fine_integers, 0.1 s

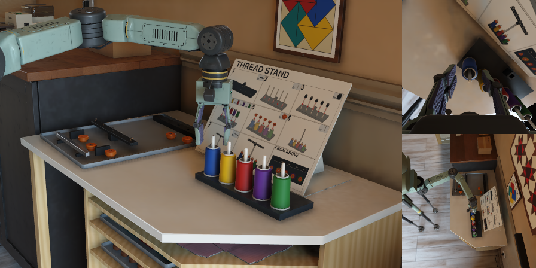R 715 -260 116, 0 0 -100, 57 -82 0, 54. Base. Camera -231 -1182 538, 67 68 -30, 72 -69 2
71524,-26034,11630,29937,9402,20,5435,0,0,0

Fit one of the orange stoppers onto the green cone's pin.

71987,-24063,15717,29733,10057,26,5434,5,-3,0
